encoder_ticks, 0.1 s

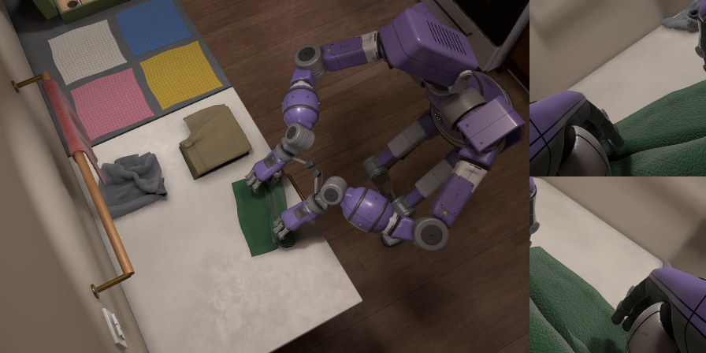R joints 95 31 -73 94 29 -71 66, 636 -74 858, 15 3 -99, 99 0 15, 46, tips 15 16 125, 21 77 126, 4 77 126, -12 78 122. L joints 92 32 -70 95 28 -71 64, 635 82 858, 16 -4 -99, -99 -1 -16, 45, tips 15 -17 124, 21 -77 126, 4 -77 126, -12 -77 122. Torso joints 376. Base. Camera 960 571 2415, -20 -39 -90, -89 46 0
3127,2401,1213,3123,2375,1246,2794,46,15,16,125,21,77,126,4,77,126,-12,78,122,3100,2411,1247,3134,2364,1243,2777,45,15,-17,124,21,-77,126,4,-77,126,-12,-77,122,376,0,0,2048

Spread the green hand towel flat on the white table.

3127,2409,1218,3142,2368,1241,2801,46,15,16,125,21,77,125,4,78,126,-13,77,122,3108,2415,1246,3146,2363,1233,2781,45,15,-17,124,21,-78,125,4,-77,126,-12,-78,122,376,0,0,2048
